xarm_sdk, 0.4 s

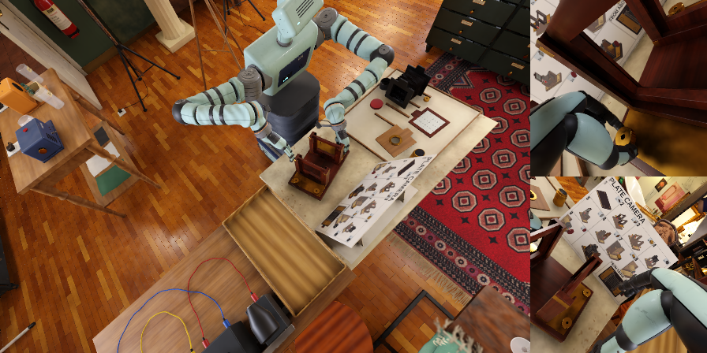R 458 -342 254, 0 0 -100, 99 17 0, 81, tips 13 -10 103, 18 89 104, 3 90 105. L 537 -84 41, 0 0 -100, -97 24 0, 12, tips 13 -24 104, 13 -59 105, 6 -38 58. Base. Camera 867 -563 1037, -43 12 -89, 63 75 -20
right.set_servo_cartesian([458.1, -342.2, 253.9, 179.9, 0.0, 99.9])
right.set_gripper_position(850)
right.move_thumb(12.6, -10.3, 103.3)
right.move_index(17.8, 89.0, 104.3)
right.move_middle(3.4, 89.6, 105.3)
left.set_servo_cartesian([537.2, -84.3, 41.4, 180.0, -0.1, -103.9])
left.set_gripper_position(123)
left.move_thumb(13.1, -24.2, 104.0)
left.move_index(12.7, -59.2, 104.8)
left.move_middle(5.5, -37.7, 57.9)
base.move(0.0, 0.0, 0.0)

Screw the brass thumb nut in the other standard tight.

right.set_servo_cartesian([458.2, -342.0, 254.0, 179.9, 0.0, 99.9])
left.set_servo_cartesian([537.1, -84.3, 41.5, 180.0, -0.1, -104.0])
left.set_gripper_position(0)
left.move_thumb(9.9, -35.7, 102.0)
left.move_index(13.7, -47.2, 102.8)
left.move_middle(5.5, -37.8, 57.7)
base.move(0.0, 0.2, 0.0)
